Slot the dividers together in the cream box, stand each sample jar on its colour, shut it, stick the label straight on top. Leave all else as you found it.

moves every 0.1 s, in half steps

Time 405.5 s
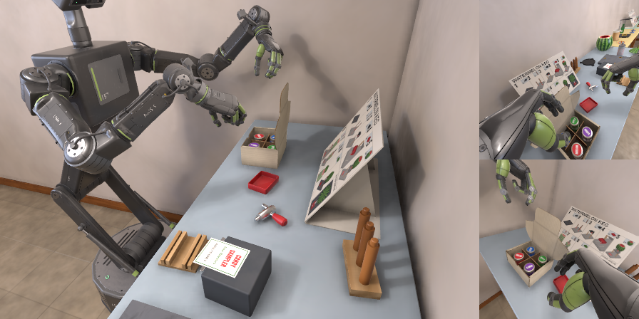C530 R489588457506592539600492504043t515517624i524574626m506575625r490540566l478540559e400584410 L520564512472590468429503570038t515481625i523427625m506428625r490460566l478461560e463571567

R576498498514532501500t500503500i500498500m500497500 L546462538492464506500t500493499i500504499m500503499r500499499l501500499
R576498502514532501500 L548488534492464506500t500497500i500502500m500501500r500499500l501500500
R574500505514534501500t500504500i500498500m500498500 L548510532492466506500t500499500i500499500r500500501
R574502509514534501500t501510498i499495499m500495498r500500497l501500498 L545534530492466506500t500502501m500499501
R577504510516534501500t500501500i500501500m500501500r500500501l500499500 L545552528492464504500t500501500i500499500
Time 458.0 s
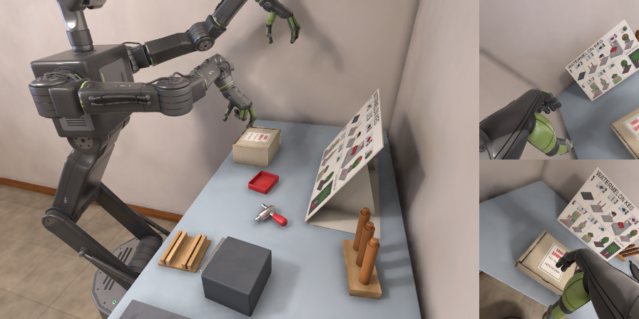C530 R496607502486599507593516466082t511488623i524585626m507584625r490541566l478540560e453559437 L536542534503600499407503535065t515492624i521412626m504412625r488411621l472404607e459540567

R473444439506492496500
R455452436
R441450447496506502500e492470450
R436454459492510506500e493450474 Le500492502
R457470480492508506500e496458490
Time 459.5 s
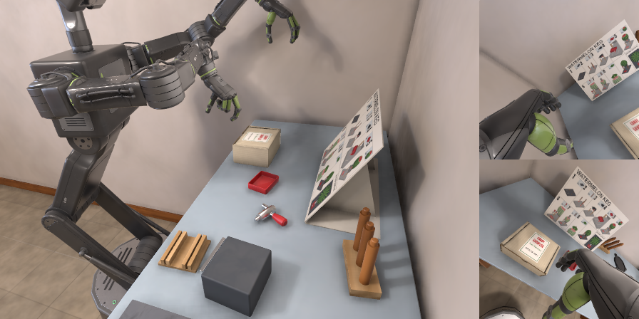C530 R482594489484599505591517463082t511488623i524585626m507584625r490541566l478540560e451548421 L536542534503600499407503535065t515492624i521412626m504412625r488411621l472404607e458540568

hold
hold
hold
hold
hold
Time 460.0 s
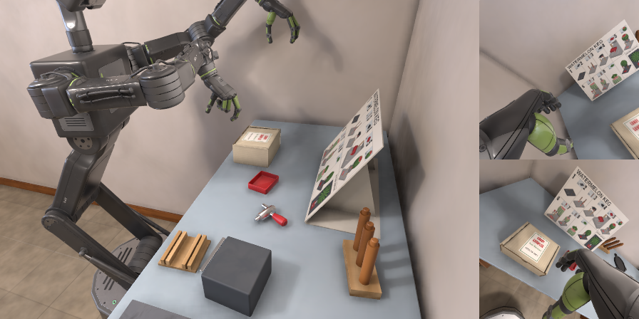C530 R482594489484599505591517463082t511488623i524585626m507584625r490541566l478540560e451548421 L536542534503600499407503535065t515492624i521412626m504412625r488411621l472404607e458540568

done
